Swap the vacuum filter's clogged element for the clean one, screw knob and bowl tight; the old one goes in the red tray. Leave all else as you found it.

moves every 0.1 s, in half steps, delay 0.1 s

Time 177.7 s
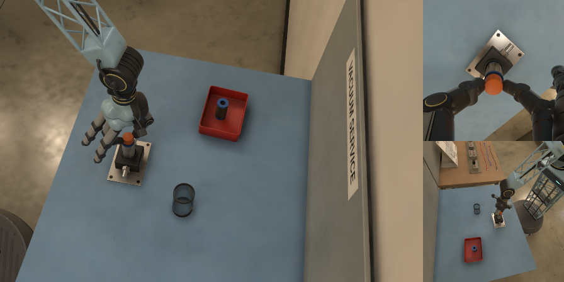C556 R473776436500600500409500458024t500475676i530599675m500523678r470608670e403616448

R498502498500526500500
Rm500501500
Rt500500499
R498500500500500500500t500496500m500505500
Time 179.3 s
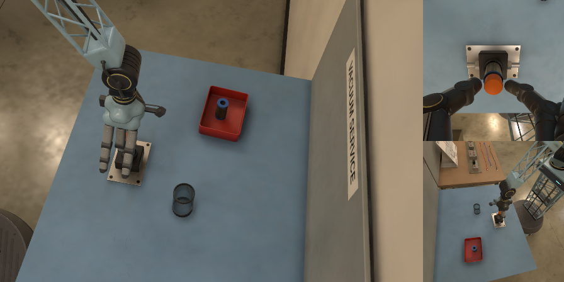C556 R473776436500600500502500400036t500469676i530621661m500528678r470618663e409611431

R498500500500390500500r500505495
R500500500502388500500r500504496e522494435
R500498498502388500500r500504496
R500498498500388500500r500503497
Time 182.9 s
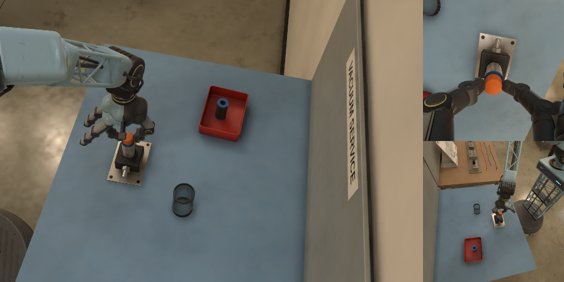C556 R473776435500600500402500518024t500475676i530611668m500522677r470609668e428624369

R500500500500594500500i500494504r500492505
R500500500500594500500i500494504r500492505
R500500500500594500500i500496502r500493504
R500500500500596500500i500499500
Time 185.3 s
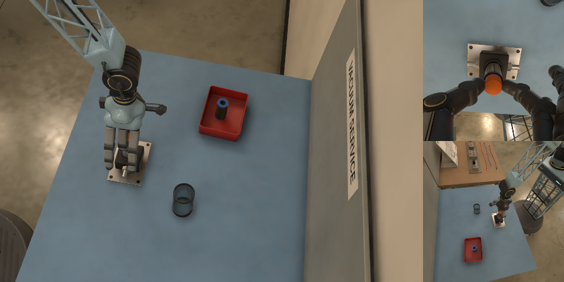C556 R474776436500600500469500405024t500475675i530595676m500522677r470594676e407612438

R498502500500602500500e485516548
R498502500498602500500
R498502502498594500500t500507498m500489497
R498502502500580500500t500499500m500499500
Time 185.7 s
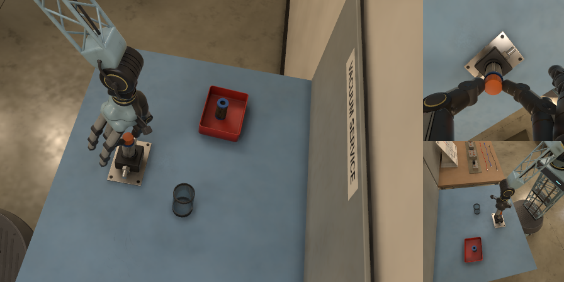C556 R473776436500600500411500454024t500475675i530595676m500522677r470594676e403616449

R500502500500554500500m500501500
R500502500500522502500t500499500
R500502500500504500500
Rt500499500m500501500
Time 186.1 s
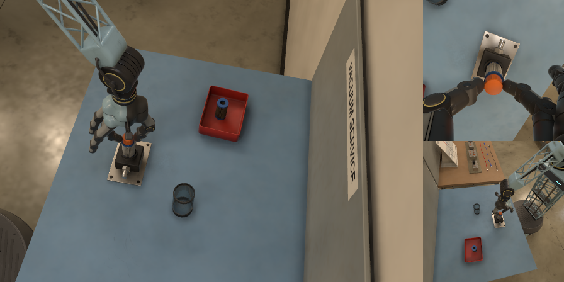C556 R473776436500600500401500486028t500473676i530595676m500524678r470594676e402618452

Rt500496500m500503500
Rt500495500m500504500
Ri500502499r500502499
R500500500500484500500t500499500i500515492r500515492
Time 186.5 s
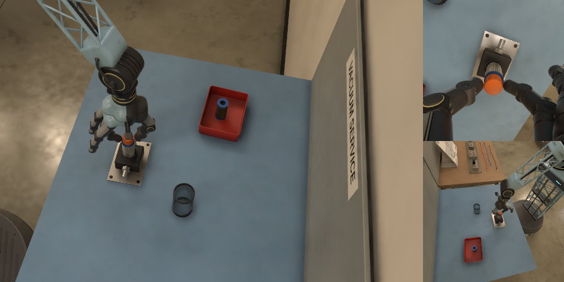C556 R473777436500600500401500486034t500470676i530595676m500527678r470594676e401618452

R500500500500454500500i500520489r500517491
R500498498500426500500i500520488r500517490
R500498498500408500500i500515489r500515489
R500500498500398500500i500510492r500513490
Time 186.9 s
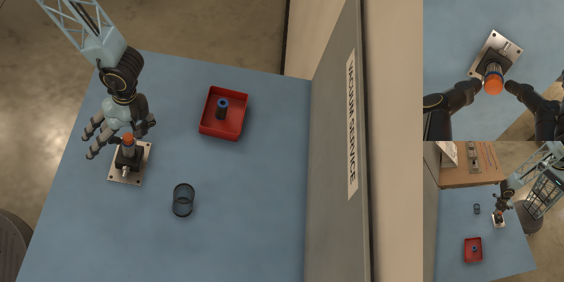C556 R473777436500600500411500455036t500469676i530614666m500528678r470610668e403616448

R500500500500396500500i500507494r500510492
R500500500500398500500
R500498500500396500500
R500498500500394500500
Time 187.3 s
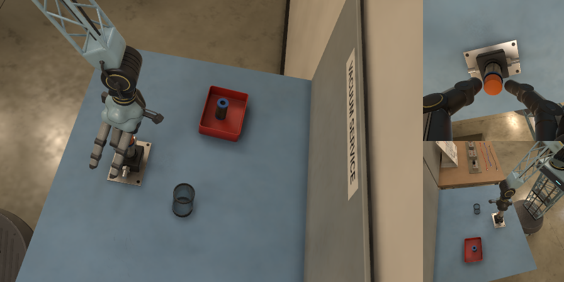C556 R473777436500600500468500405036t500469676i530624658m500528678r470624658e407612437

R500498500500392500500e522490437
R498500500502390500500
R500500498502388500500
R500500500500388500500
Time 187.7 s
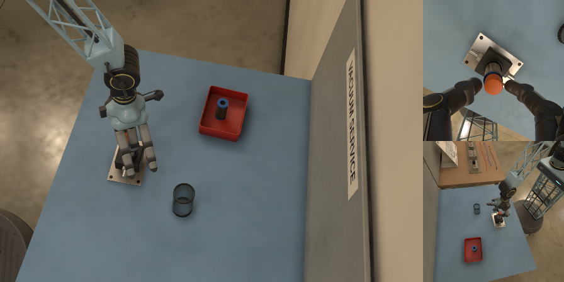C556 R473777436501600500558500419036t500469676i530624657m500528678r470624657e412610421

R500498500500388500500
R500498498500388502500
R498500498500388502500
R500500500500388500500
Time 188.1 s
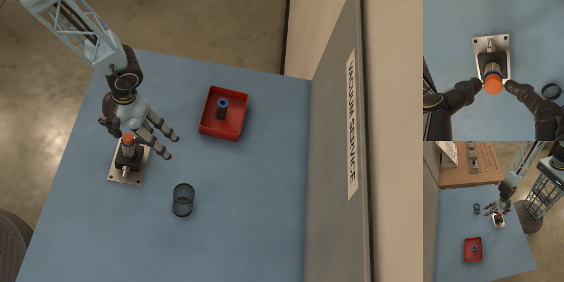C556 R473776435500600499600500492036t500469676i530624657m500528678r470624657e416610410

R500500500502390500500
R500500498502392500500
R500500498500394500500
R498500500500394500500
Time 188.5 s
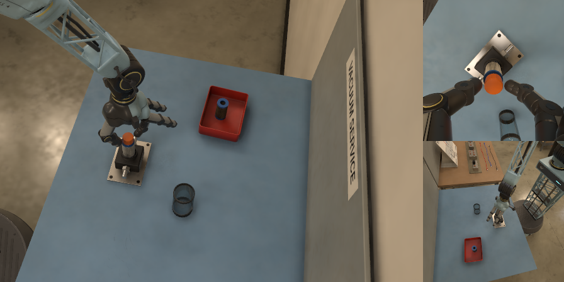C556 R473776435500600500572500570036t500469676i530624657m500528678r470624657e419612398

R500500502500396500500
R500500498500398500500
R500500498500400500500
R500500500500400500500
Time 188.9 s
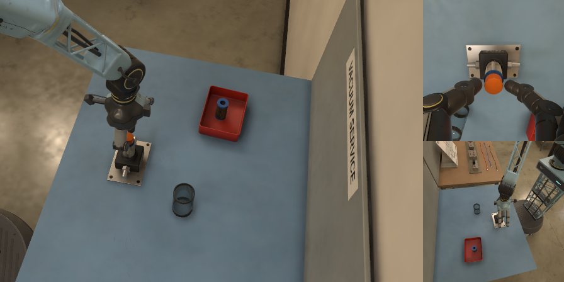C556 R473776435500600500500500600036t500469676i530624657m500528678r470624657e423615387

R500500500500402500500e517524444
R500500500500406500500
R500500500500406500500
R500500500500406500500
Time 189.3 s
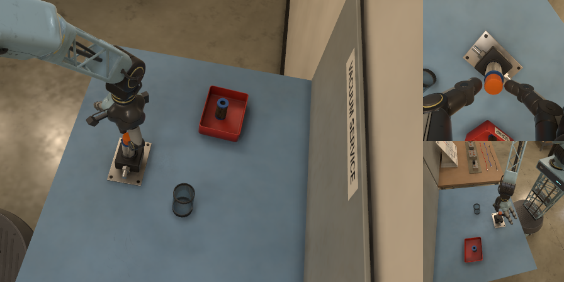C556 R473776435500600500432500573036t500469676i530624657m500529678r470624657e426620375

R500500500500408500500
R500500500500408500500
R500500500500408500500e511532452
R500502500500410500500t500501500m500499500
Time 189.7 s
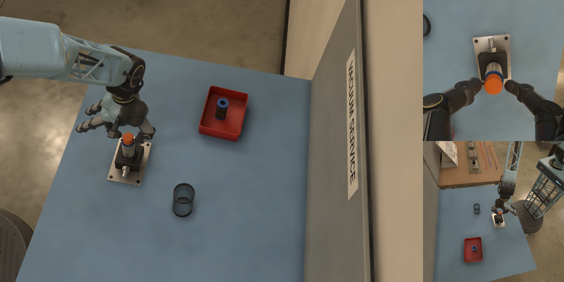C556 R473776436500600500401500510036t500469676i530624657m500529678r470624657e429626366

R500502498500420500500t500505500m500495500
R500500500500432500500
R500498502500458498500t500505500m500495500
Rt500505500m500495500
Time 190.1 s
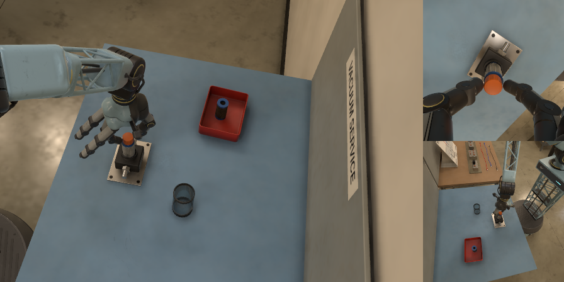C556 R473776435500600500411500455028t500473676i530624657m500525678r470624657e430631360

R498500500t500502499m500496499
Rt500507498i500497502m500488496r500495504
Rt500512495i500493506m500481492r500493506
Rt500514495i500493506m500479492r500492506
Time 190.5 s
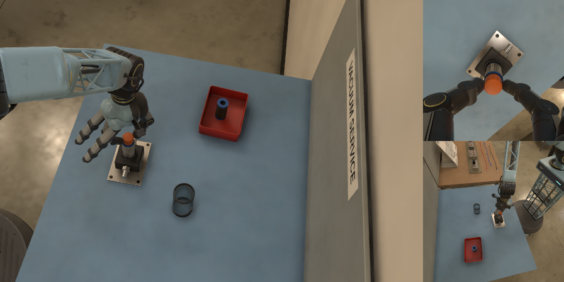C556 R473777435501600500412500453025t500474676i530622659m500522678r470622659e430631360

R500500502500514502500t500515495i500492506m500479492r500492506
R500500502500546502500i500492506r500492506e498490512
R500500500500572500500i500492506r500492505
R498500500500584500500i500492505r500492505
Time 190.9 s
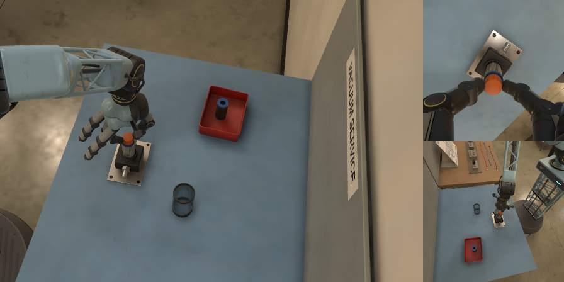C556 R473777435500600500405500468024t500475675i530614666m500522677r470613666e430630361

R500500500500588500500i500492505r500492505
R500500500500592500500i500494504r500492505
R500500500500594500500i500493504r500492505e489474540
R500500500500592500500i500495503r500492504
